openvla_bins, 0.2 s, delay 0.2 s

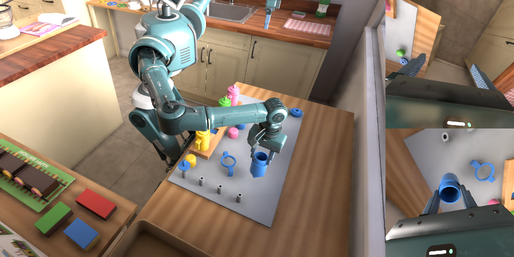R 240 102 843, 0 74 67, -84 -37 41, 47. L 400 -569 1286, 0 74 68, 31 -64 70, 110. Base. Camera 791, 0 -74 -68

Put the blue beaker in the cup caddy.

111 99 157 128 101 101 95 128 128 128 128 128 128 255 128 128 128
